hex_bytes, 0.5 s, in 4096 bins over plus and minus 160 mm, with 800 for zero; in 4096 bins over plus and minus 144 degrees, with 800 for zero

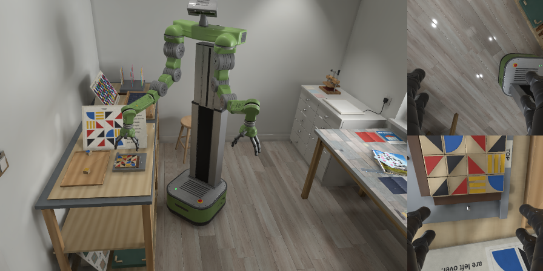R -445 1009 1541, -12 99 -1, -99 -12 -10, 118, tips 18 -67 147, 18 67 147, -18 66 147, -18 -66 147. L 285 850 1346, 0 100 0, -83 0 55, 126, tips 18 74 147, 18 -74 147, -18 -74 147, -18 74 147. Base. Camera 1094, 3 50 86, 100 -5 0

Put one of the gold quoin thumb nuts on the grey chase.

57A9F63E77917E98DF57A8018857FA80070C7FB8007007FA8008E87FB800800800800800800000800800800800800800800800800800800800800800800
